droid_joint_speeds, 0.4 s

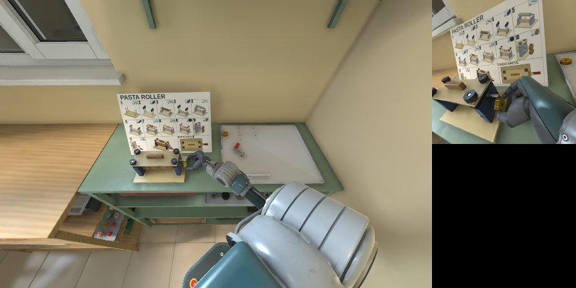R joints -21 23 1 126 17 -40 73, 464 -170 55, 50 64 -58, 79 -62 0, 14, tips 16 27 124, 16 67 125, 6 45 63, -10 43 56, -22 42 51. Torso joints 722. Base. Head -39 50. Camera 111 -52 619, 50 -40 -77, -63 -78 0

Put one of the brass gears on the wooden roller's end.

[0.00, 0.00, 0.00, -0.03, 0.02, 0.05, 0.00, 1.00, 0.000, 0.000, 0.000, 0.000, 0.000, 0.000, 0.000, 0.000, 0.000, 0.000, 0.000, 0.000, 0.000, 0.000, 0.000, 0.000, 0.000, 0.000, 0.000, 0.00, 0.00]
